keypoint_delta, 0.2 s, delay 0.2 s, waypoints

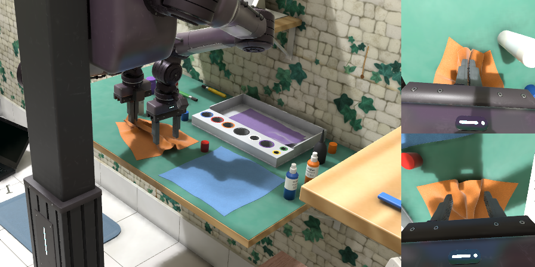R -63 809 1468, 0 100 0, -78 0 -62, 60. L -176 827 1615, 0 100 0, 78 0 63, 2. Base. Camera 852, 2 48 88, 100 -5 0

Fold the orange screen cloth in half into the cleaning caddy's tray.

R499502500501499500502500500 L499503500498499498505499503 B500500500
